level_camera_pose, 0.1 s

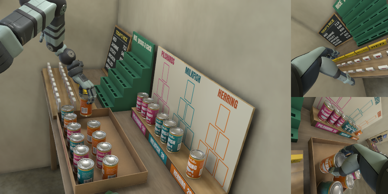R -200 544 1090, 1 100 0, 88 -1 -47, 45, tips 13 10 105, 18 67 105, 4 69 105, -11 63 102. L -437 362 1346, 0 100 0, -61 0 -79, 81, tips 13 10 103, 18 -89 104, 3 -89 105, -11 -90 102. Base. Camera 669, 5 42 91, 99 -11 0
R450636523501600500588499453045t500500500i500500500m500500500r500500500 L391591586500600500439500421081t500500500i500500500m500500500r500500500 B500500500

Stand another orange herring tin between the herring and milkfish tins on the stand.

R453624519501600500591499459030t501524495i500486498m500491498r500497499 L390590586
